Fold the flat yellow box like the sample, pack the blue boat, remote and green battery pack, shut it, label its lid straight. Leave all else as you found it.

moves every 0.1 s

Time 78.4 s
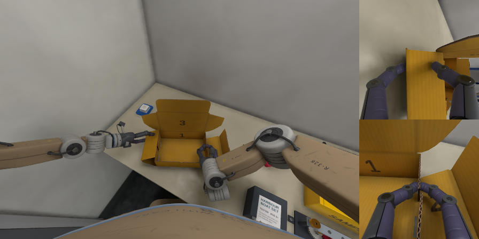C552 R533651327500542591600501499000t500493644i500506646e567581292 L462645337570556545563422499045t500531646i500469646e381570274 E500552

L522489497506494517500
L523490497508494518500
L524492497508494518500
L523494497507495518500e526503521
L523496497507496519500i500504500e531504522
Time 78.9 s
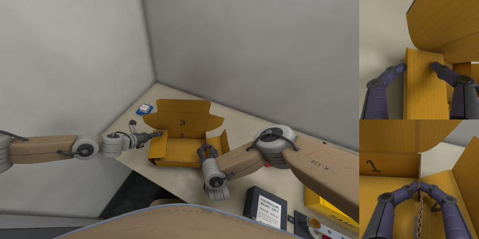C552 R533651327501542591600501499000t500493644i500506646e567581292 L471642337545567558584445498045t500530646i500468647e388571282 E500552

L521500497507497519500
L515510497506497519500
L510519498505498519500i500506499
L506524498504499520500i500506499
L505524498503499520500
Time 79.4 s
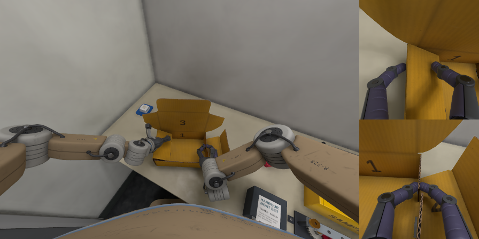C552 R533651327501542591600501499000t500493644i500506646e566581292 L476648337520572567597476498044t500530646i500470647e405576289 E500552

L505522498502499520500i500505499e539513505
L504517498501500518500t500493498i500512497
L501509499501500512500t500480494i500528490
L498504499500500505500t500470488i500542480
L498502498t500473488i500543477
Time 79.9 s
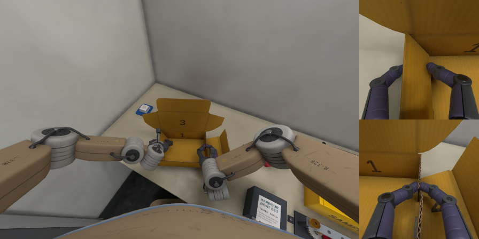C552 R533651327501542591600501499000t500493644i500506646e566581292 L476655337501573569600500498024t500519643i500478645e417580290 E500552

L499501498t500475489i500543476
L500500497i500541477
L500499497
L500499497i500538478
L500499498t500478489
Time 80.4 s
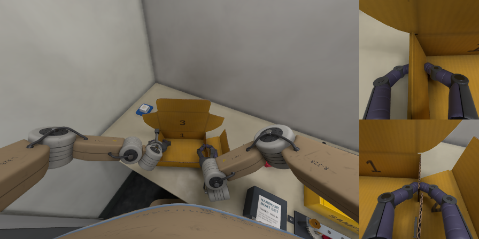C552 R533651327500542591600501499000t500493644i500506646e567581292 L474655337501573569600501498014t500516643i500485643e416580290 E500552

hold
L501499499
L500499499500500497500t500477488i500535479
L499498499499500495500
L499498499499500494500
